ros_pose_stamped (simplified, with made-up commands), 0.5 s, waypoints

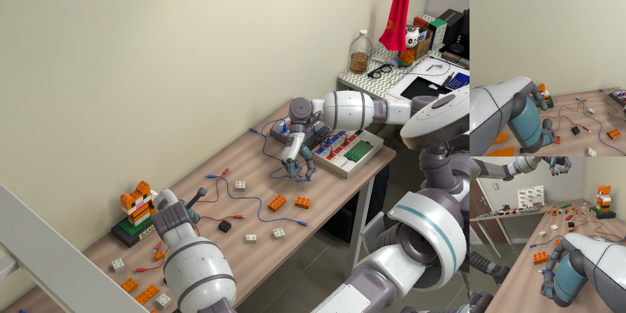R 595 -120 36, -63 9 -77, 12 99 1, 0, tips 25 43 133, 28 68 136, 8 56 79. L 637 399 277, 0 -58 -82, -100 1 0, 10, tips 24 -37 134, 26 -80 135, 8 -54 93. Camera -244 1157 1560, 50 -54 -68, -74 -67 -1
right_pose: {position: {x: 0.5949, y: -0.1204, z: 0.0358}, orientation: {x: -0.056, y: -0.939, z: -0.026, w: 0.340}}
right_gripper: {position: 0.0000}
right_thumb: {thumb_x: 0.0250, thumb_y: 0.0428, thumb_z: 0.1331}
right_index: {index_x: 0.0277, index_y: 0.0680, index_z: 0.1358}
right_middle: {middle_x: 0.0085, middle_y: 0.0562, middle_z: 0.0788}
left_pose: {position: {x: 0.6374, y: 0.3995, z: 0.2769}, orientation: {x: 0.672, y: -0.676, z: 0.214, w: 0.214}}
left_gripper: {position: 0.0099}
left_thumb: {thumb_x: 0.0240, thumb_y: -0.0367, thumb_z: 0.1336}
left_index: {index_x: 0.0259, index_y: -0.0799, index_z: 0.1352}
left_middle: {middle_x: 0.0085, middle_y: -0.0541, middle_z: 0.0930}

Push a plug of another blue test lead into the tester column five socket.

right_pose: {position: {x: 0.5895, y: -0.1020, z: 0.0678}, orientation: {x: -0.040, y: -0.951, z: -0.035, w: 0.305}}
right_thumb: {thumb_x: 0.0253, thumb_y: 0.0476, thumb_z: 0.1316}
right_index: {index_x: 0.0284, index_y: 0.0639, index_z: 0.1335}
right_middle: {middle_x: 0.0085, middle_y: 0.0554, middle_z: 0.0794}
left_pose: {position: {x: 0.6374, y: 0.3995, z: 0.2768}, orientation: {x: 0.672, y: -0.676, z: 0.214, w: 0.214}}
left_gripper: {position: 0.0102}
left_thumb: {thumb_x: 0.0241, thumb_y: -0.0361, thumb_z: 0.1341}
left_index: {index_x: 0.0257, index_y: -0.0799, index_z: 0.1351}
left_middle: {middle_x: 0.0085, middle_y: -0.0541, middle_z: 0.0932}
